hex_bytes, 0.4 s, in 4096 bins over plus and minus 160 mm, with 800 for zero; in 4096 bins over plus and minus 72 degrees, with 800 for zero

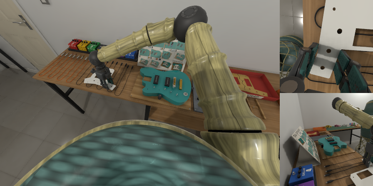R -244 588 493, 2 100 -1, 44 0 90, 47. Base. Head 7 55. Camera 636, 0 82 57, 100 0 0

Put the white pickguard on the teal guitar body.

7EA8037F1800800800B2F800800800800800
